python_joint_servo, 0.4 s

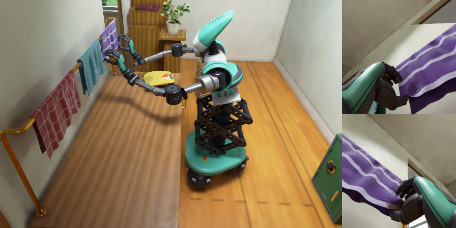R joints 94 31 -86 71 -75 -69 135, 770 -139 1115, 95 -1 30, -30 1 95, 40, tips 15 16 125, 21 72 125, 4 70 126, -13 73 122, -28 68 109. L joints 96 33 -85 74 -74 -65 136, 770 148 1129, 96 -2 28, 28 1 -96, 37, tips 15 -19 124, 21 -71 125, 4 -71 125, -12 -72 121, -27 -69 109. Torso joints 136. Base. Camera 303 1559 1737, 4 -81 -59, -100 -6 2
right.servo_j([1.648, 0.533, -1.502, 1.243, -1.302, -1.196, 2.353])
right.gripper.move(0.040)
right.move_thumb(0.015, 0.016, 0.125)
right.move_index(0.021, 0.072, 0.125)
right.move_middle(0.004, 0.070, 0.126)
right.move_ring(-0.013, 0.073, 0.122)
right.move_little(-0.028, 0.068, 0.109)
left.servo_j([1.669, 0.581, -1.487, 1.287, -1.287, -1.134, 2.366])
left.gripper.move(0.037)
left.move_thumb(0.015, -0.019, 0.124)
left.move_index(0.021, -0.071, 0.125)
left.move_middle(0.004, -0.071, 0.125)
left.move_ring(-0.012, -0.072, 0.121)
left.move_little(-0.027, -0.069, 0.109)
torso.move(0.136)
base.move(0.000, 0.000, 0.000)

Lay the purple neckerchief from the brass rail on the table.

right.servo_j([1.640, 0.521, -1.505, 1.221, -1.312, -1.202, 2.366])
right.gripper.move(0.023)
right.move_thumb(0.015, 0.026, 0.125)
right.move_index(0.021, 0.063, 0.125)
right.move_middle(0.004, 0.061, 0.126)
right.move_ring(-0.013, 0.064, 0.122)
right.move_little(-0.028, 0.059, 0.109)
left.servo_j([1.663, 0.566, -1.490, 1.257, -1.298, -1.137, 2.384])
left.gripper.move(0.022)
left.move_thumb(0.015, -0.027, 0.124)
left.move_index(0.021, -0.063, 0.125)
left.move_middle(0.004, -0.063, 0.125)
left.move_ring(-0.012, -0.066, 0.121)
left.move_little(-0.027, -0.061, 0.109)
